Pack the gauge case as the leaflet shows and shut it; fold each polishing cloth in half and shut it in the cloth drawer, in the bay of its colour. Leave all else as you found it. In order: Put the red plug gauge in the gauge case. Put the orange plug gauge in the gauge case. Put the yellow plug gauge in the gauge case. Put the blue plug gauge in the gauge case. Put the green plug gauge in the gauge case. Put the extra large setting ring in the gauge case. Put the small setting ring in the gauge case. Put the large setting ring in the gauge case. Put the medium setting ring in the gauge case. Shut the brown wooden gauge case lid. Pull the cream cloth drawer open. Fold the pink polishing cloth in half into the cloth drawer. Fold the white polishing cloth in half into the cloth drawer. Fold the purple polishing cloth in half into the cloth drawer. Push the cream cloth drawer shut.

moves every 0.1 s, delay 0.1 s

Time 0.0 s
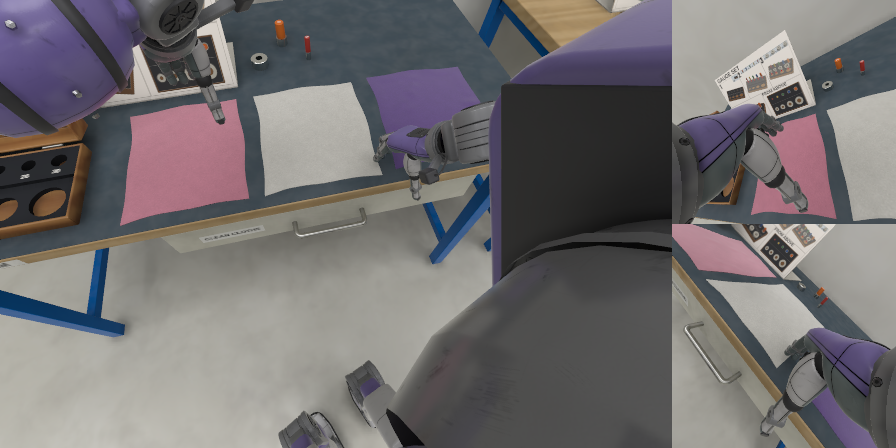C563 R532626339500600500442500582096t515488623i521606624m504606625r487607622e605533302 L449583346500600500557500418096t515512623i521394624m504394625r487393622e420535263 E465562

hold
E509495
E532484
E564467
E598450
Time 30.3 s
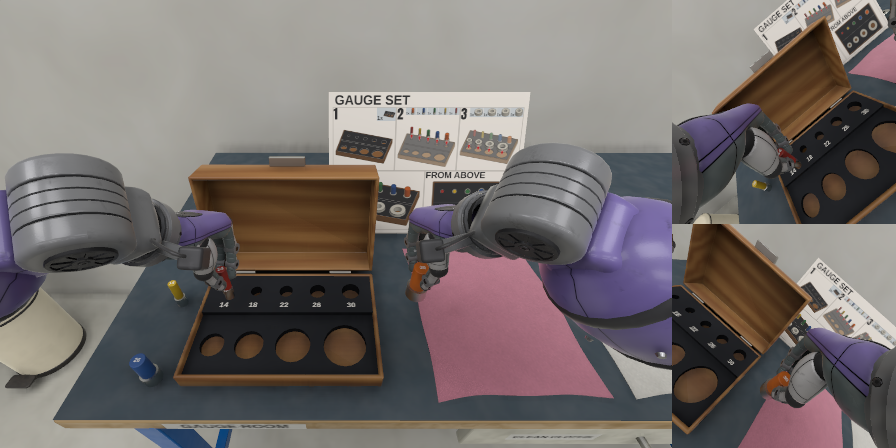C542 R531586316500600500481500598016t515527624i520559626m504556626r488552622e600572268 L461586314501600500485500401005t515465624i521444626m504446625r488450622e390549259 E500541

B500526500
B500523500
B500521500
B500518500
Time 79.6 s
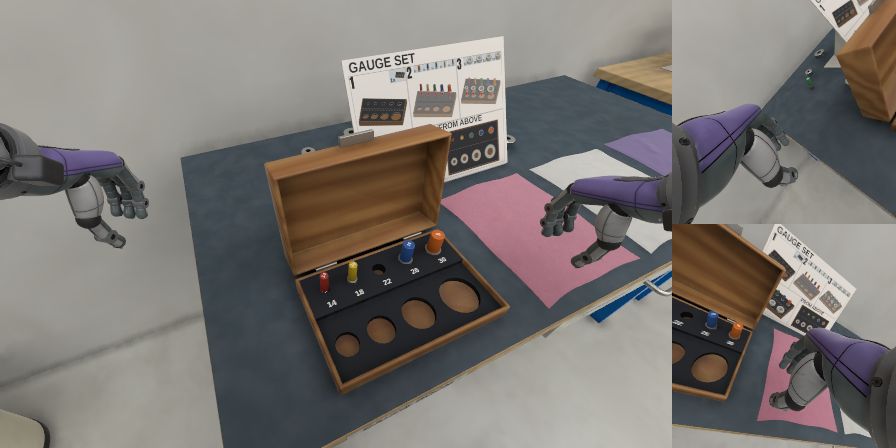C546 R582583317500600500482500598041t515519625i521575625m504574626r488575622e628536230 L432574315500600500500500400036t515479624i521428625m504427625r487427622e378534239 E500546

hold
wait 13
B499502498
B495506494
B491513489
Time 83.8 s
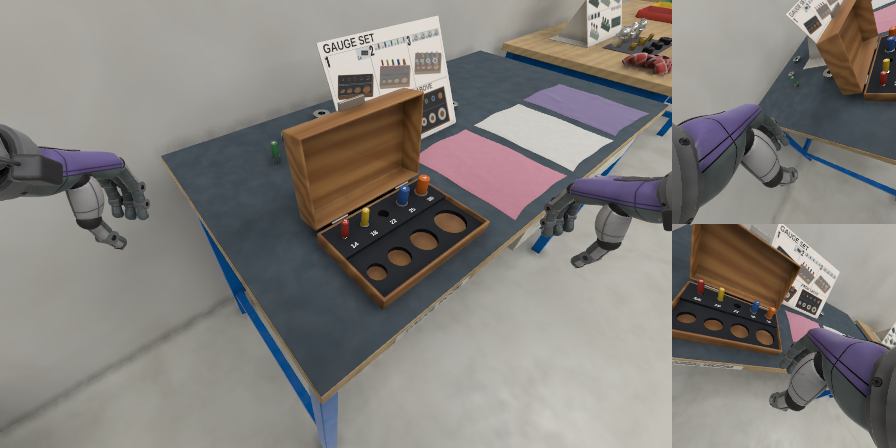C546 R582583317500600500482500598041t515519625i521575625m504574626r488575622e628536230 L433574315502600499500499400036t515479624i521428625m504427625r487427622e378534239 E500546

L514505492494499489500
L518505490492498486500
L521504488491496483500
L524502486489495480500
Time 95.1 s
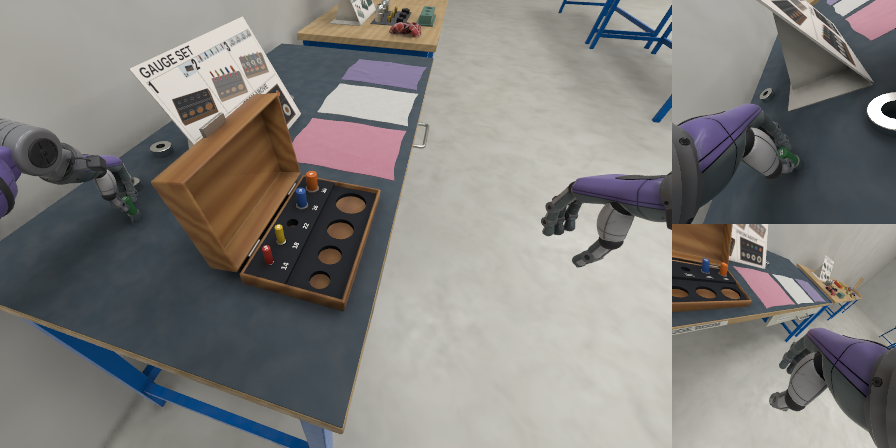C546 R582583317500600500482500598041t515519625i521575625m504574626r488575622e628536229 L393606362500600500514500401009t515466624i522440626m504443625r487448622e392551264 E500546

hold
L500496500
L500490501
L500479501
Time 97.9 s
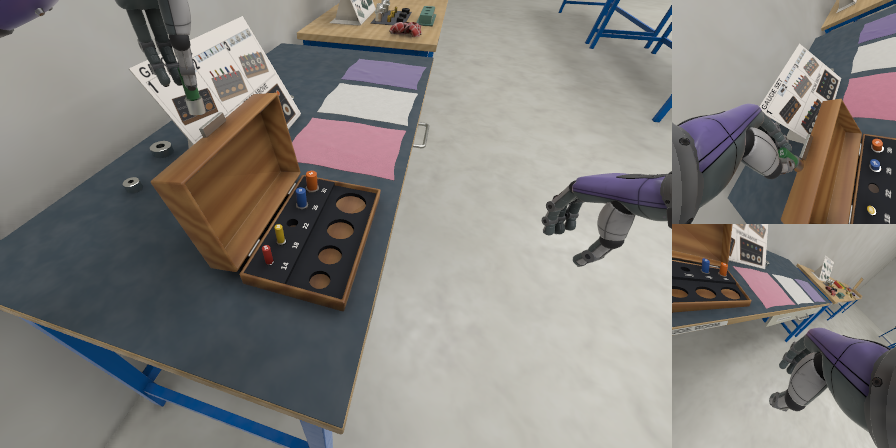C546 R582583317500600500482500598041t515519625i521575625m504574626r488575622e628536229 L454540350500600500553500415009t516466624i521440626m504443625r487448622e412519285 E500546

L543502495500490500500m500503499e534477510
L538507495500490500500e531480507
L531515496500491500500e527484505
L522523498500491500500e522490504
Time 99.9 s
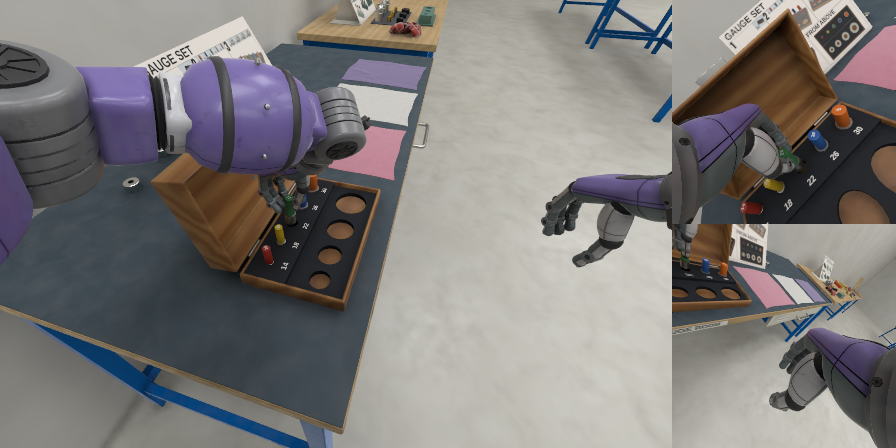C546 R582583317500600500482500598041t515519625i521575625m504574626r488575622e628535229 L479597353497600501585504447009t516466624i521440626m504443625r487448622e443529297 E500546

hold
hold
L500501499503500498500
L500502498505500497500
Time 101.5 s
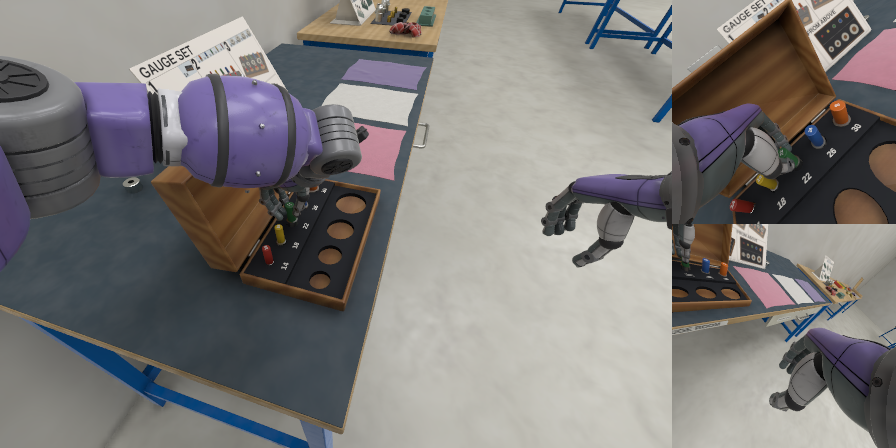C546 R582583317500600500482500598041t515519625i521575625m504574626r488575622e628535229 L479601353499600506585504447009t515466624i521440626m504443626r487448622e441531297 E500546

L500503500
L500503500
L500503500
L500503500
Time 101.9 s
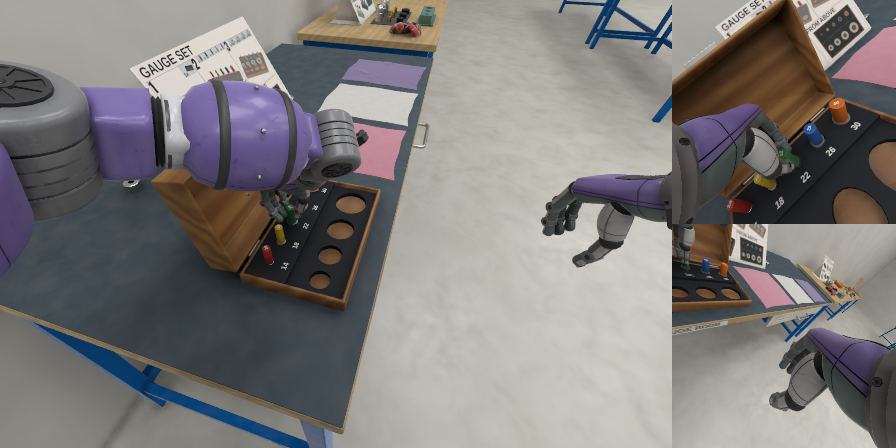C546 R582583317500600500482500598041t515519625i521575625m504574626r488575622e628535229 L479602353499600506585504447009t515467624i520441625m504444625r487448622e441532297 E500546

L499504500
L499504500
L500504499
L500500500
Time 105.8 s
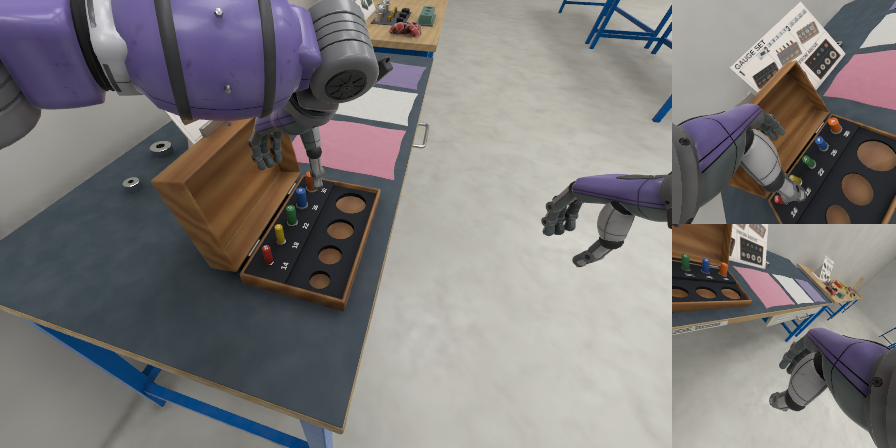C546 R582582317500600500482500598041t515519625i521575625m504574626r488575622e628535229 L484572347500600501574501433084t515503624i521403625m504404625r487403622e437516294 E500546

L494458494500515500500
L491460495500516500500
L487465496499516500500
L482474499500515500500
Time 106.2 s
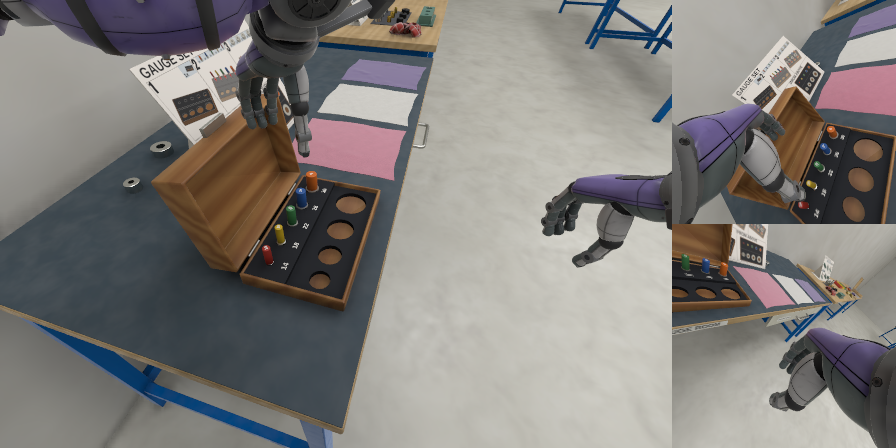C546 R582583317500600500482500598041t515519625i521575625m504574626r488575622e628535230 L482554344500600501556501417084t515503624i521403625m504404625r487403622e428506289 E500546

L477482502500515500500
L473491505500516500500
L468497508500516500500e467506483
L467500509500516500500e468508482
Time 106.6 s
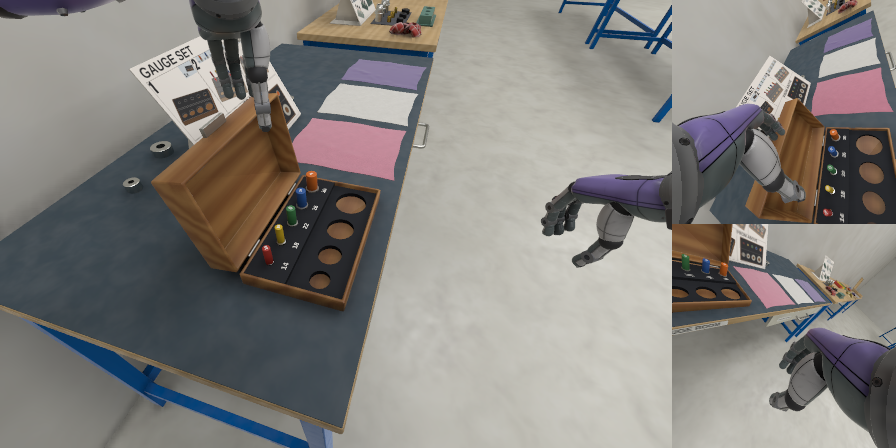C546 R582583317500600500482500598041t515519625i521575625m504574626r488575622e628535229 L473545344500600500535501406084t515503624i521403625m504404625r487403622e416505283 E500546

L466500508500516499500e471511483
L468500508500515499500e475511484
L468500509500515500500
L468500510500516500500
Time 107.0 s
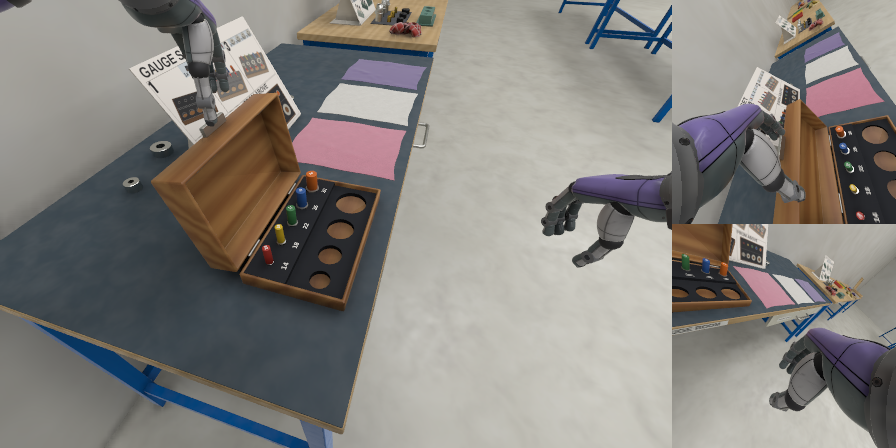C546 R582583317500600500482500598041t515519625i521575625m504574626r488575622e628535229 L459545348501600500512500401084t515503624i521403625m504404625r487403622e404509275 E500546

L468501510500516500500
L468501509500516500500
L467501508500516500500
L467501508500516500500
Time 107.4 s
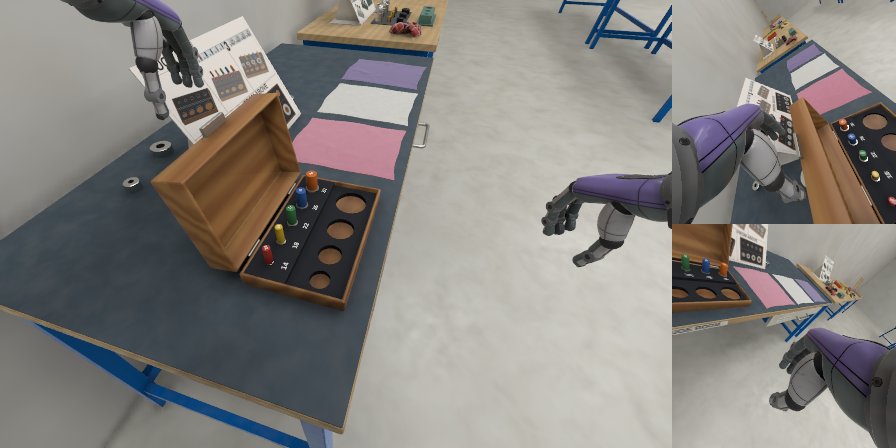C546 R582582317500600500482500598041t515519625i521575625m504574626r488575622e628535229 L445545352500600500488500401084t515503624i521403625m504404625r487403622e396514270 E500546

L467500509500516500500
L467500510500516500500e498503499
L467502511501516501500
L471507509501515501500
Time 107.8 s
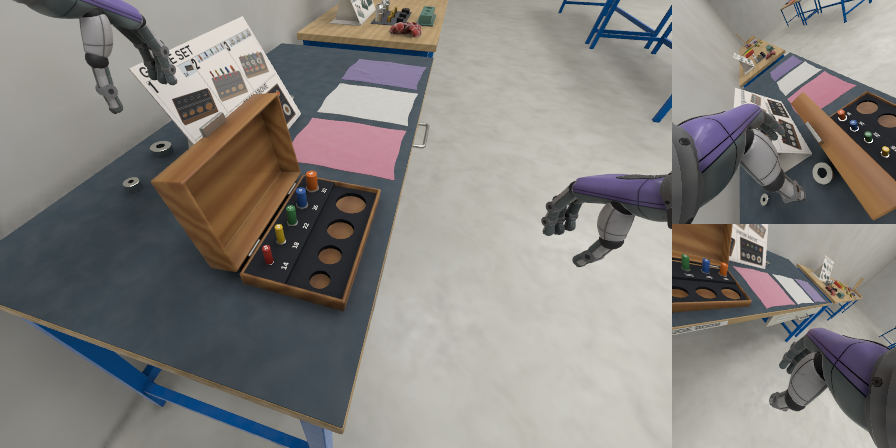C546 R582583317500600500482500598041t515519625i521575625m504574626r488575622e628535229 L430546356501600500465500406084t515503624i521403625m504404625r487403622e394518268 E500546

L478513507500515500500
L488522506500514500500
L497532506500512501500
L503539506500512501500
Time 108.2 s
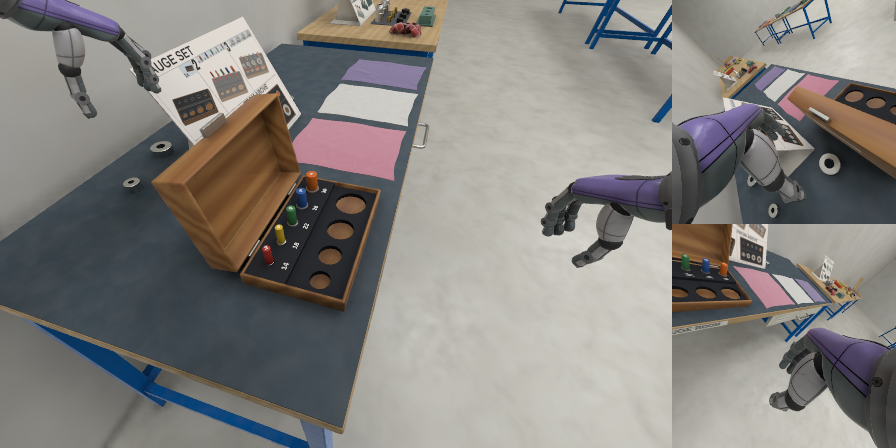C546 R582583317500600500482500598041t515519625i521575625m504574626r488575622e628535230 L421551359501600500445501417084t515503624i521403625m504404625r487403622e395522270 E500546

L506541505500512500500
L508545504500511500500e505517506
L509545503501511500500e505517505
L510546502500510500500e507518506
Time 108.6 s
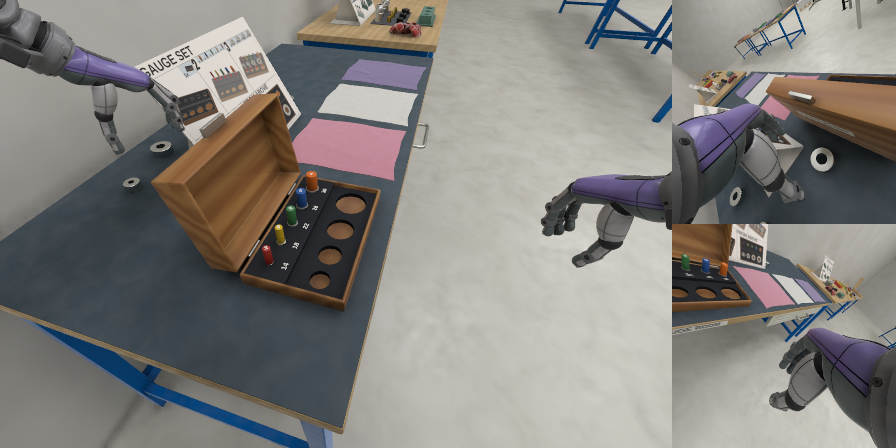C546 R582583317500600500482500598041t515519625i521575625m504574626r488575622e628535229 L423569361500600500431500428084t515503624i521403625m504404625r487403622e397529273 E500546

L511544503500508500500
L515545503
L517542504
L516539503
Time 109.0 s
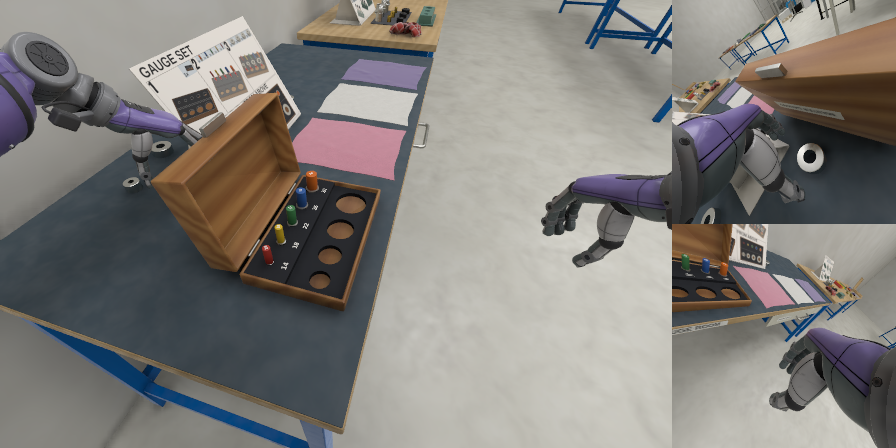C546 R582583317500600500482500598041t515519625i521575625m504574626r488575622e628535229 L428588363500600500423500436084t515503624i521403625m504404625r487403622e401537277 E500546

L514533502
L510524501
L508515500500501500500
L504506500
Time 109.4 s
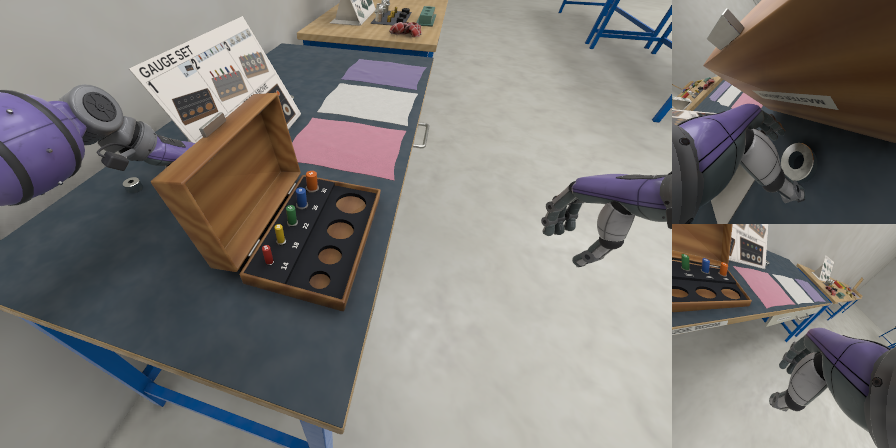C546 R582583317500600500482500598041t515519625i521575625m504574626r488575622e628535229 L434603363500600500423500436084t515503624i521403625m504404625r487403622e404544278 E500546

L501503500500500500500
hold
hold
L501501500
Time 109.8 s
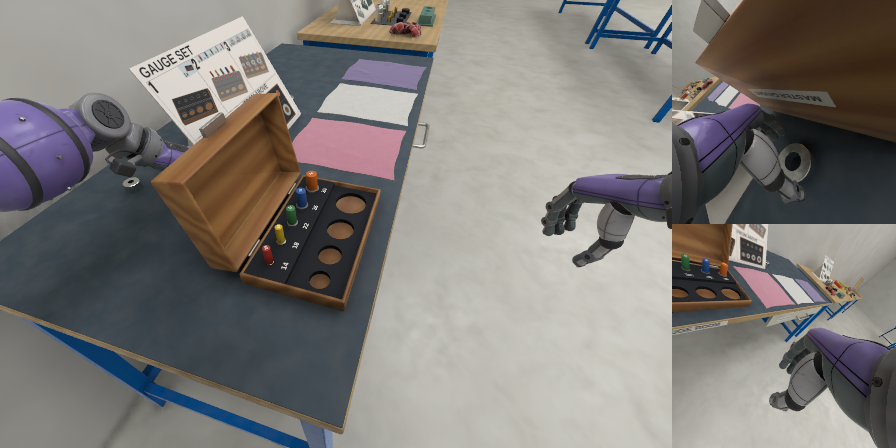C546 R582583317500600500482500598041t515519625i521575625m504574626r488575622e628535229 L435605364500600500423500436084t515503624i521403625m504404625r487403622e405545279 E500546

L501504500
L501509500
L500513500
L500515500
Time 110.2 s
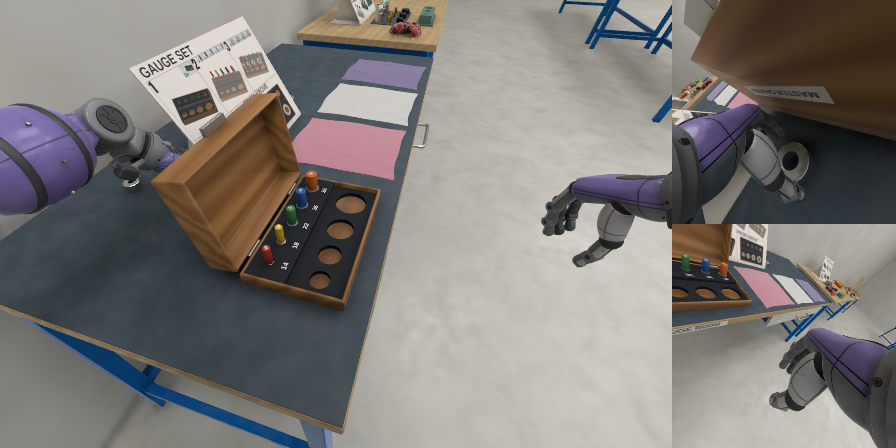C546 R582583317500600500482500598041t515519625i521575625m504574626r488575622e628535229 L435607364500600500423500437084t515503624i521403625m504404625r487403622e405546279 E500546

L500515500
L500511500
L500506500
L500502500
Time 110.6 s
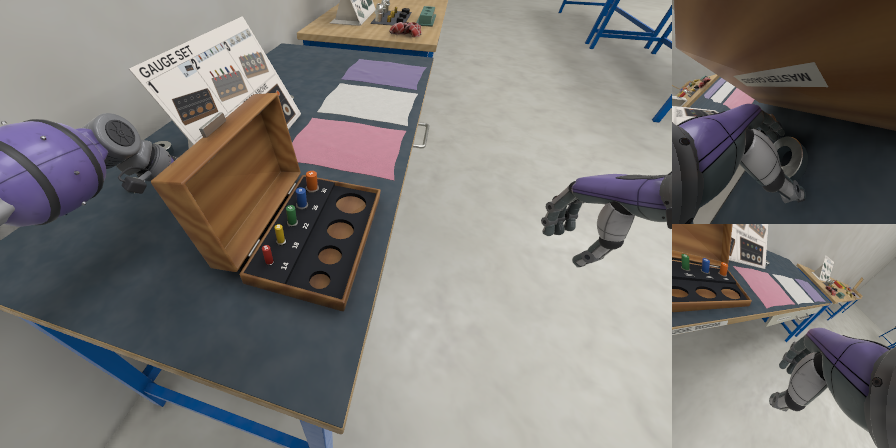C546 R582583317500600500482500598041t515519625i521575625m504574626r488575622e628535229 L435613364500600500423500436084t515503624i521403625m504404625r487403622e407549279 E500546

L500501500
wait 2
Lt500496500i500504500m500503500r500502500
Lt500494500i500506500m500506500r500504500
Lt500494500i500506500
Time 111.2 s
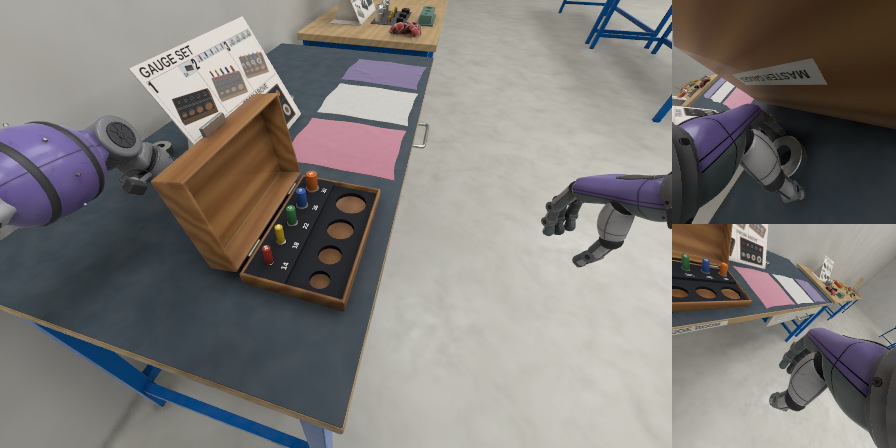C546 R582583317500600500482500598041t515519625i521575625m504574626r488575622e628535229 L435613364500600500423500436083t515502624i521404625m504404625r487403622e407550279 E500546

Lt500494500i500506500m500505500r500504500
Lt500494500i500506500m500505500r500504500
Lt500494500i500506500m500505500r500504500
Lt500495500i500506500m500505500r500504500
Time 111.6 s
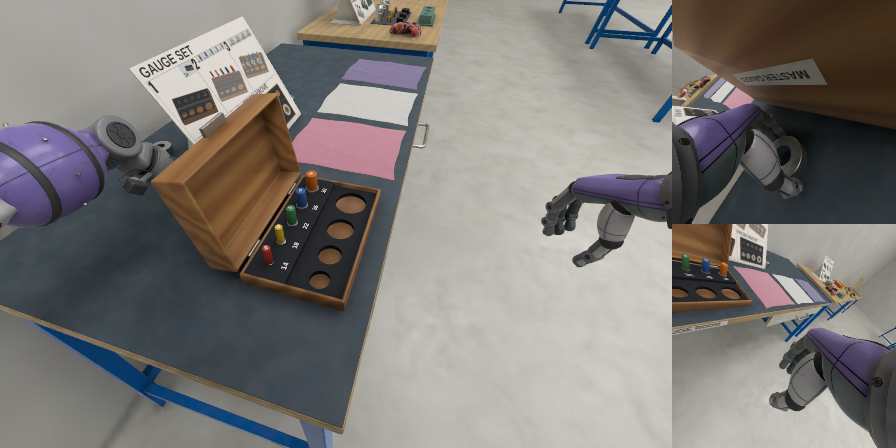C546 R582583317500600500482500598041t515519625i521575625m504574626r488575622e628535229 L435613364500600500423500436067t515494624i521413625m504411625r487409622e407550279 E500546

Lt500495500i500501500m500501500r500504500
Lt500495500m500499500r500504500
Lt500494500i500504500m500502500r500507500
Lt500482498i500513499m501507499r500507500
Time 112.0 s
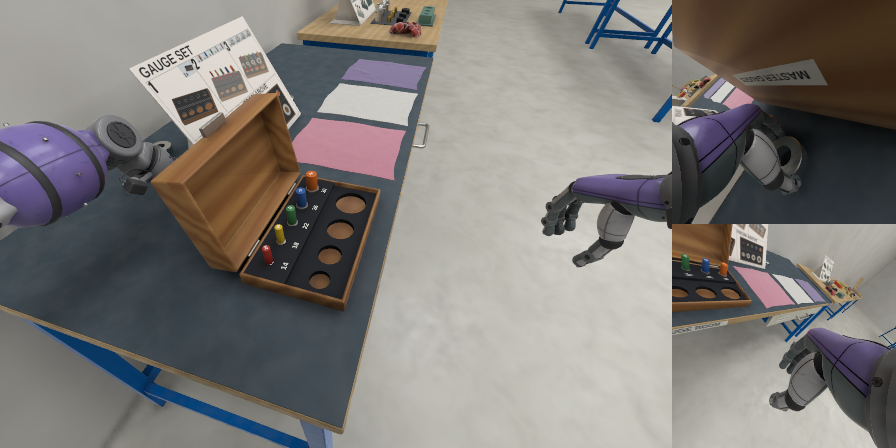C546 R582583317500600500482500598041t515519625i521575625m504574626r488575622e628535229 L435613364500600500423500436061t516490624i521414625m504413625r488414622e407550279 E500546

Lt501470494i499521498m501511498
Lt502467493i499522498m500512499
Lt502466492i499523497m500513498r500502500
hold
hold
Lr500505499
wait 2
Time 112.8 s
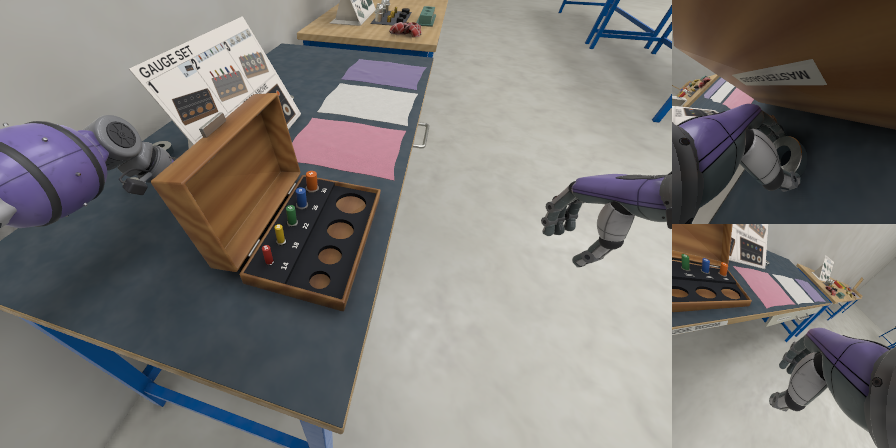C546 R582583317500600500482500598041t515519625i521575625m504574626r488575622e628535229 L435613364500600500423500436056t516487624i521416625m503415625r487422622e407550279 E500546

L500496500e499494501
L499491500
L499482500
L499475500
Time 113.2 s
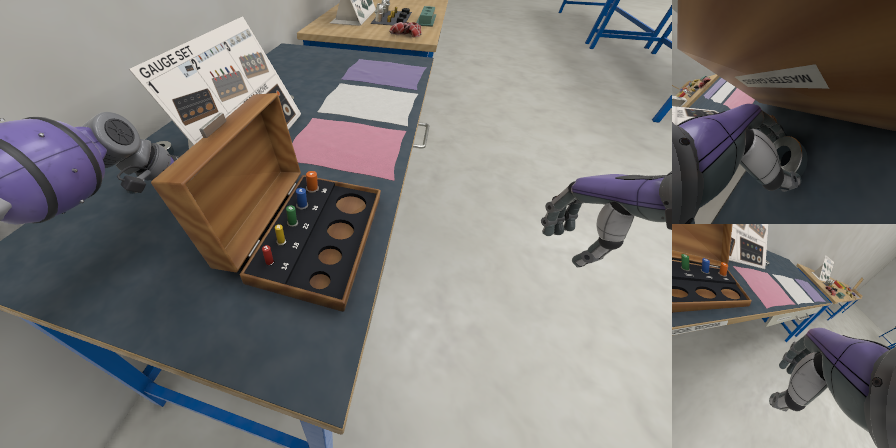C546 R582583317500600500482500598041t515519625i521575625m504574626r488575622e628535229 L435611363500600500423500437056t516487624i521416625m503415625r487422622e406548279 E500546

L495467499
L491464498
L488463498
L488466498
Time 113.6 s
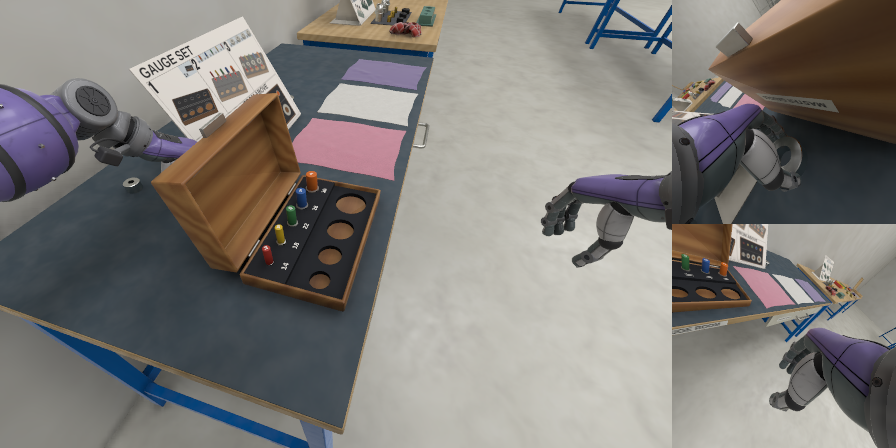C546 R582583317500600500482500598041t515519625i521575625m504574626r488575622e628535229 L432598363500600500423500436056t516487624i521417625m503415625r487422622e403543278 E500546

L487466499
L487466499t501465491e496483498
L489465499500497500500e494480495
L490464498500494500500
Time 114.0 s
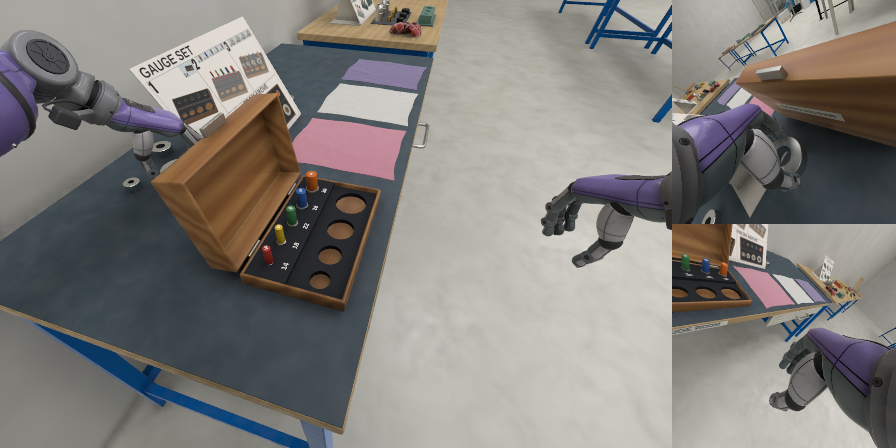C546 R582583317500600500482500598041t515519625i521575625m504574626r488575622e628535229 L427584362500600500423500436056t516487624i521417625m503415625r487422622e400537276 E500546

L492463497500492500500
L493463496500491500500
L493464496500491500500
L494465496500491500500
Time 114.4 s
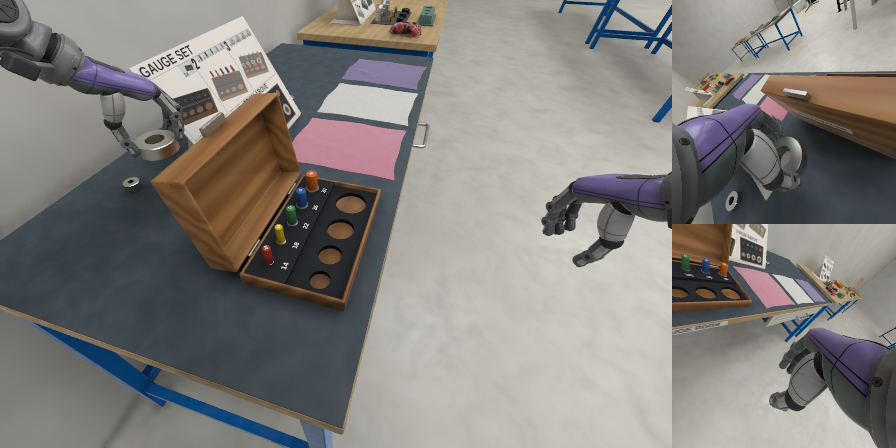C546 R582582317500600500482500598041t515519625i521575625m504574626r488575622e628535229 L423568361500600500432500427056t516487624i521417625m503415625r487422622e397529273 E500546

L495465496500490500500
L498466496500490500500
L502471497500491500500
L508475496500490500500t500466491r501503500e499486496
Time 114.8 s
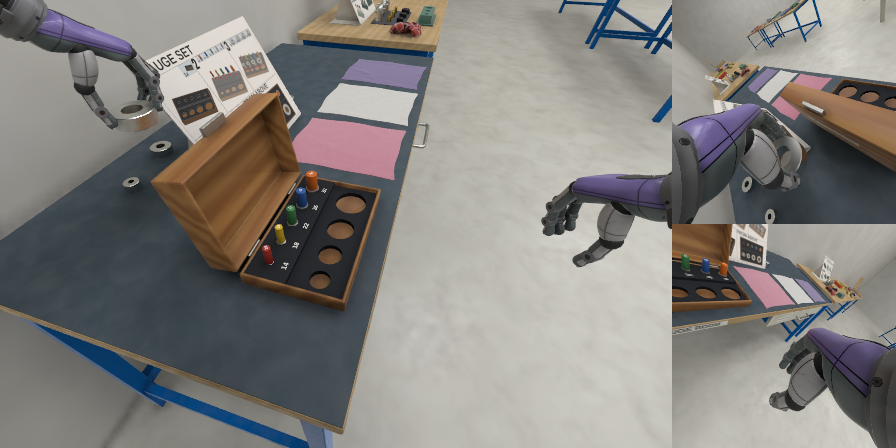C546 R582582317500600500482500598041t515519625i521575625m504574626r488575622e628535229 L422554359500600500443500418056t516487624i521417625m503415625r487422622e395524271 E500546

L516483496500489500500e499487496
L522489496501488500500
L528495495500488501500
L531495495500488500500
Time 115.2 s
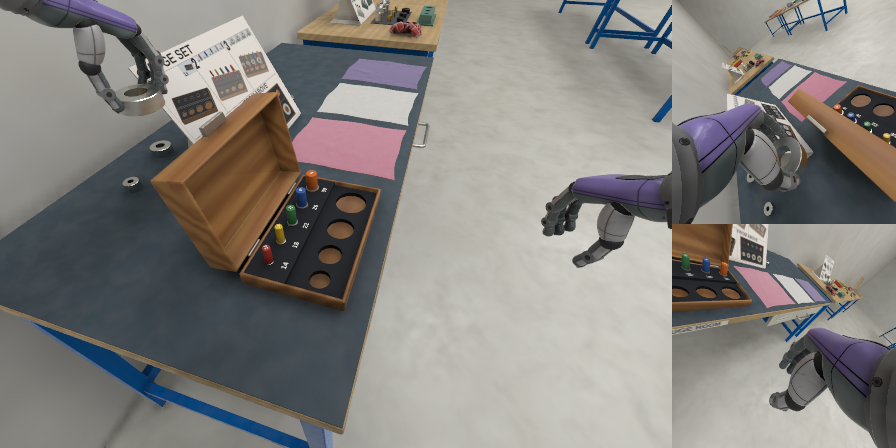C546 R582582317500600500482500598041t515519625i521575625m504574626r488575622e628535229 L429548358500600501458500409056t515487624i521417625m503415625r487422622e394519269 E500546

L534499495500488500500
L534498495500488500500
L534498495500488500500e510490508
L533498496500488500500e512489509
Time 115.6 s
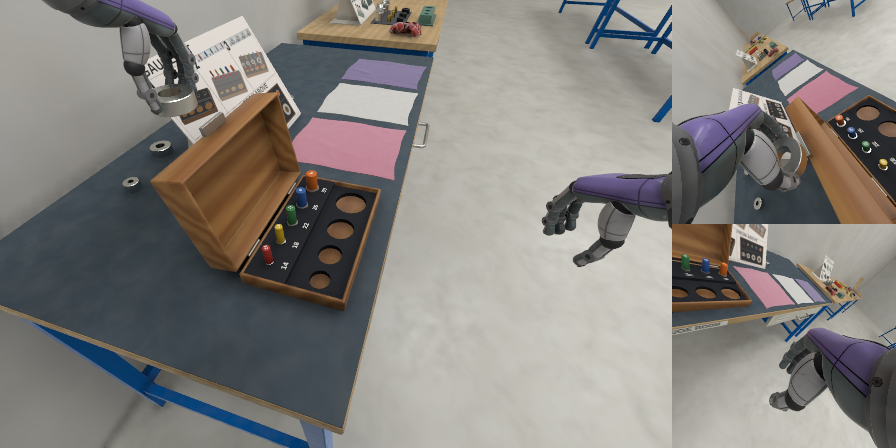C546 R582582317500600500482500598041t515519625i521575625m504574626r488575622e628535229 L443548356500600500475500403056t515487624i522417625m503415625r487422622e397516271 E500546

L534499496500488499500e514491511
L533499495500488499500e516491512
L534499495500487500500e519489513
L533499495500487500500
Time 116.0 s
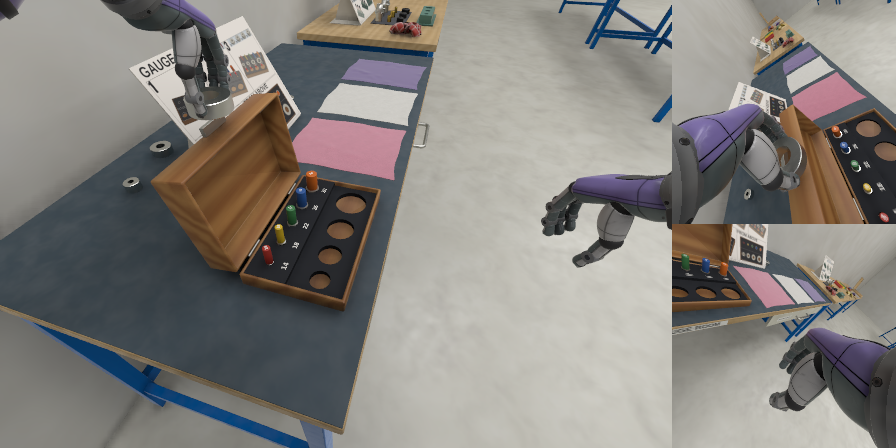C546 R582583317500600500482500598041t515519625i521575625m504574626r488575622e628535229 L458548354500600500493500400056t515487624i522417625m503415625r487422622e402512275 E500546

L533498495500488500500t502465492
L534499495500488500500
L533501496500488500500
L531504497500488500500
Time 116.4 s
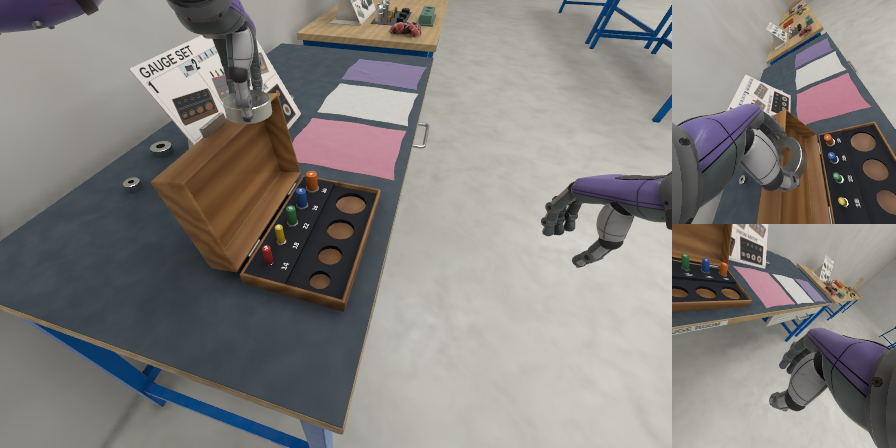C546 R582583317500600500482500598041t515519625i521575625m504574626r488575622e628535229 L472548352500600500512500401056t515487624i522417625m503415625r487422622e412509282 E500546

L527509500500490501500e528496513
L525514504500493500500e527498512
L523519507500494500500
L521525509500495500500
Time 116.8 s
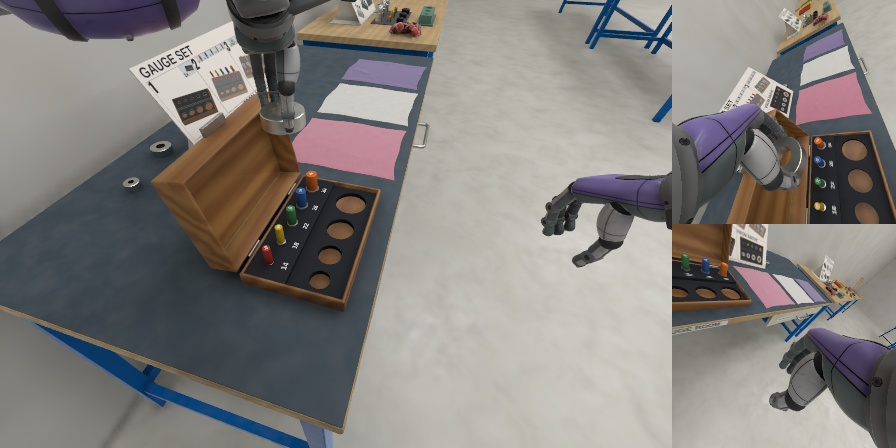C546 R582583317500600500482500598041t515519625i521575625m504574626r488575622e628535229 L484554353500600500525500403056t515487624i522417625m503415625r487422622e424507288 E500546

L519527510501496500500
L519528509501496500500
L518527508500495500500t503465491m501512498
L519528508500495500500
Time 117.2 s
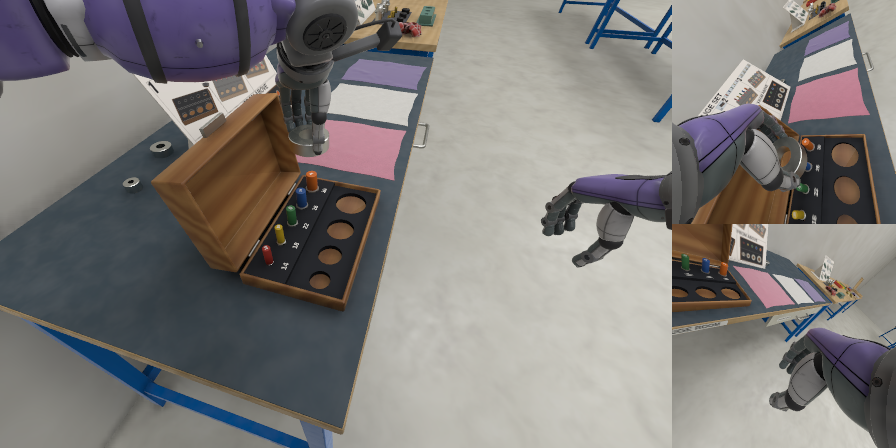C546 R582583317500600500482500598041t515519625i521575625m504574626r488575622e628535229 L492566357500600500532500405056t515487624i522417625m503415625r487422622e434513293 E500546

L519528509500495500500
L519527509501495500500e527514506
L519527509501495500500e529514505
L519526509501496500500e529517504
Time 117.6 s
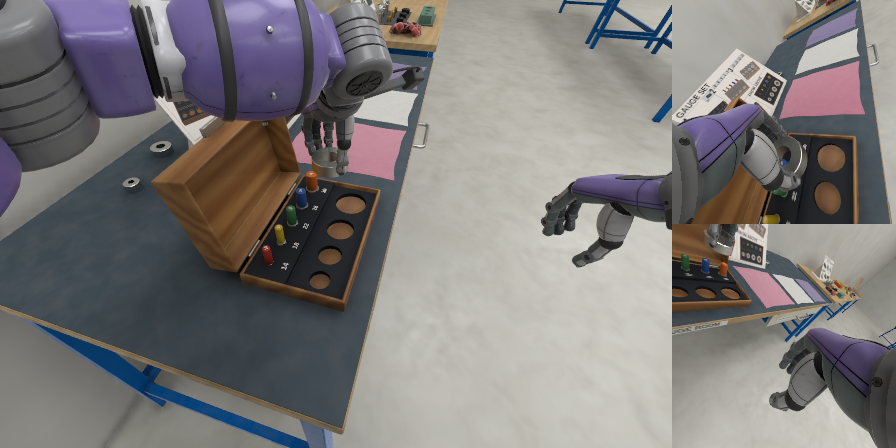C546 R582583317500600500482500598041t515519625i521575625m504574626r488575622e628535229 L500579361500600500539500408056t515487624i522417625m504415625r487422622e446520296 E500546

L517527509500496500500e527520502
L514527509500496500500e527520501
L510530509e523520500
L507530510501499500500e518523498
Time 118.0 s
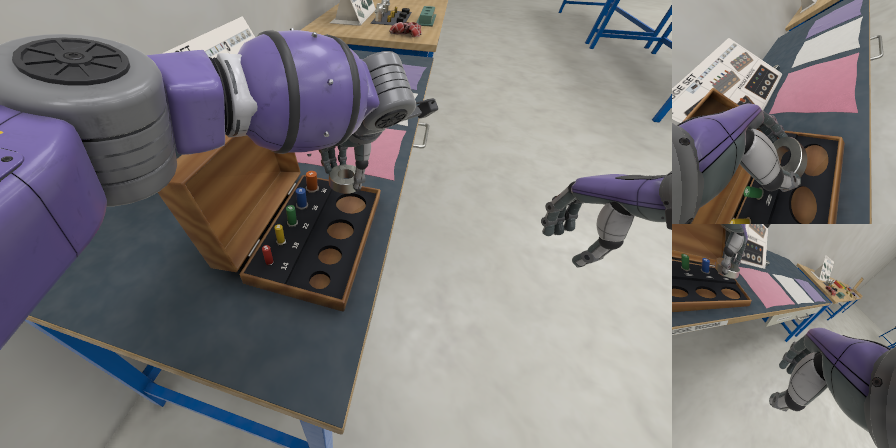C546 R582583317500600500482500598041t515519625i521575625m504574626r488575622e628535229 L507591366500600499545500411056t516487624i522417625m504415625r487422622e458529297 E500546

L504527509e514525498
L502524508e512524497
L501517506e508518497
L501509503e505511498
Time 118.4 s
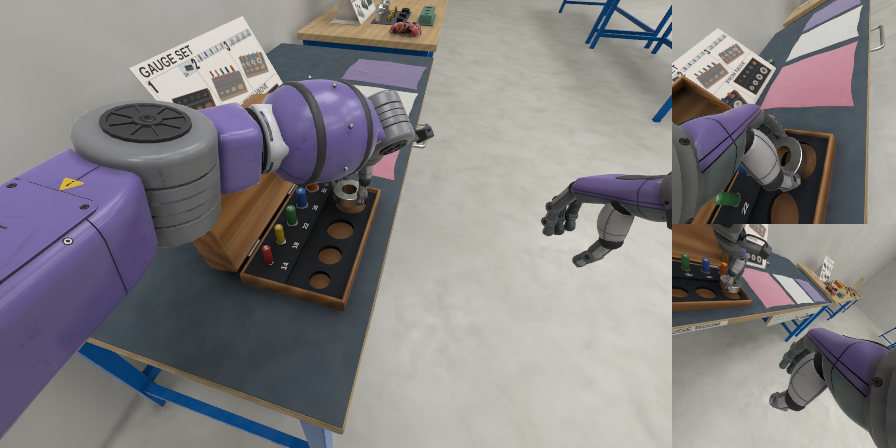C546 R582583317500600500482500598041t515519625i521575625m504574626r488575622e628535229 L509603369500600500545500411056t516487624i522417625m504415625r487422622e465539296 E500546

L501503501
hold
L500498500
hold
L500499501
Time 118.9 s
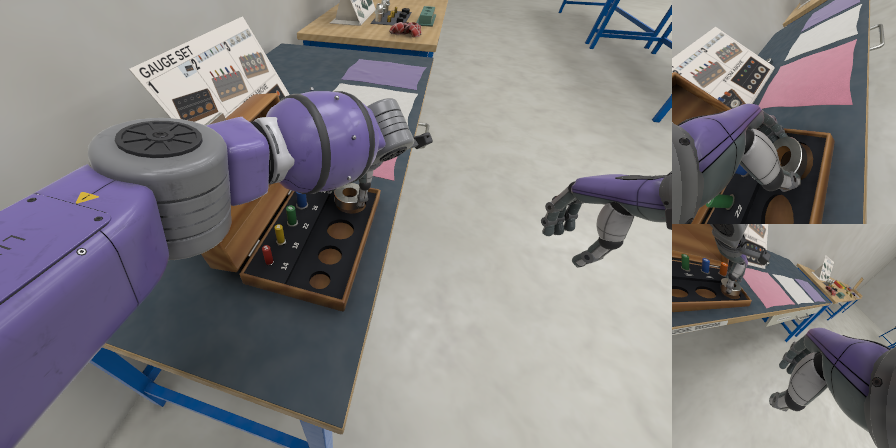C546 R582583317500600500482500598041t515519625i521575625m504574626r488575622e628535229 L509605370500600500545500411056t516487624i522417625m504415625r487422622e467542296 E500546

L501501502
L503504503499499500500
L503504503
L502503502e507508497
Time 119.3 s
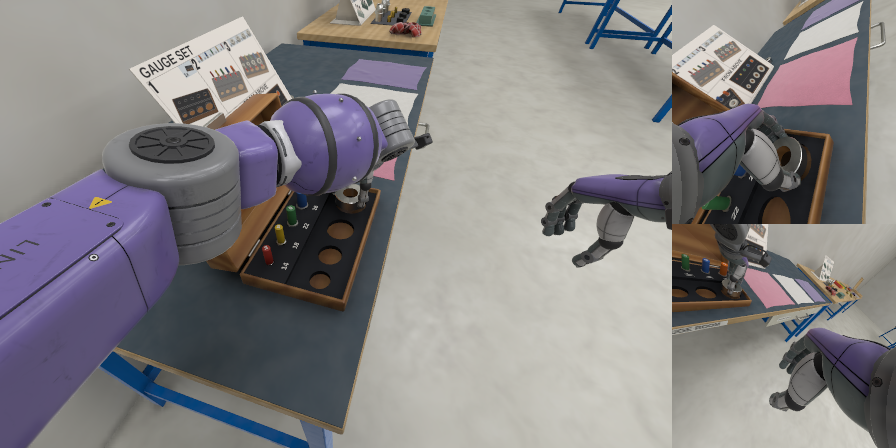C546 R582583317500600500482500598041t515519625i521575625m504574626r488575622e628535229 L510607371500600499546499411056t516487624i522417625m504415625r487422622e469543295 E500546

L500501501e502507499
Le500503500
hold
hold
hold
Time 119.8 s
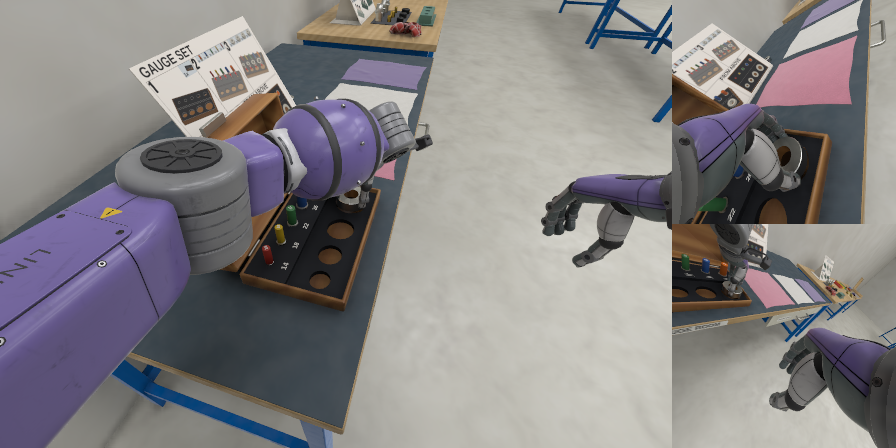C546 R582583317500600500482500598041t515519625i521575625m504574626r488575622e628535229 L510607371500600499546500411056t516487624i522417625m504415625r487422622e471545294 E500546

L501499499
L501500499
L500501499
hold
L500501500
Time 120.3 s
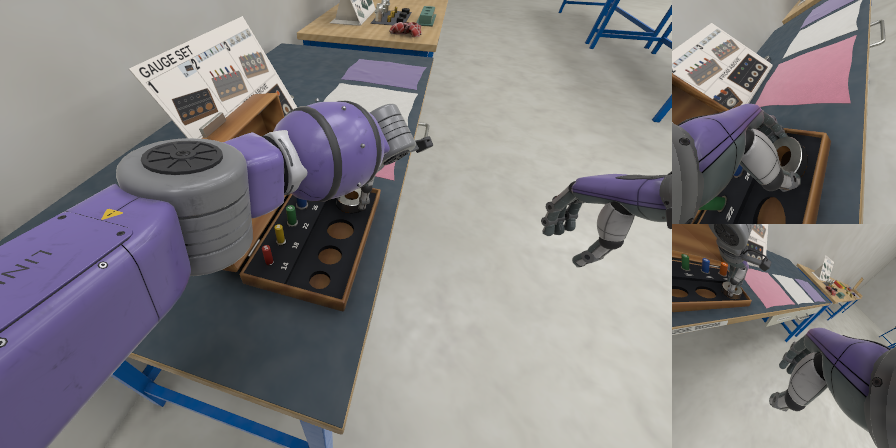C546 R582583317500600500482500598041t515519625i521575625m504574626r488575622e628535229 L510608371500600499546500411056t516487624i522417625m504415625r487422622e471546294 E500546

L500501501
L500501500
L500500500
L500500500i497522496r502502500
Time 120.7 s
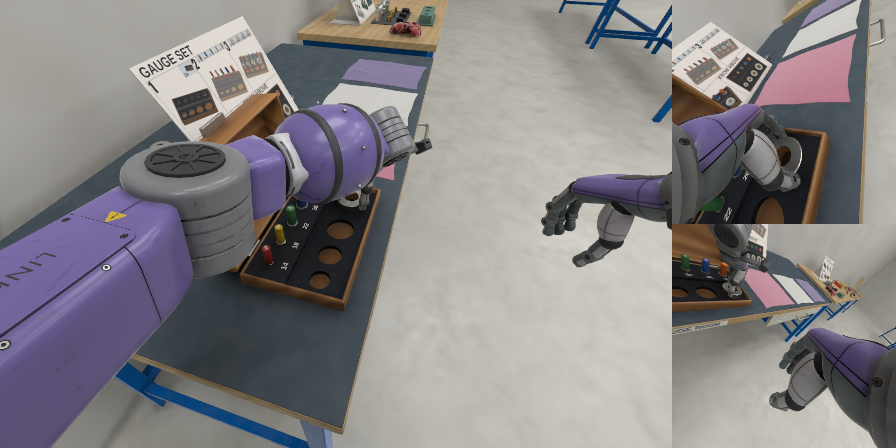C546 R582583317500600500482500598041t515519625i521575625m504574626r488575622e628535229 L510609371500600499546499411056t516487624i522417625m504415625r487422622e471546294 E500546

L500500500
L500501500
L500502500r501504499
hold
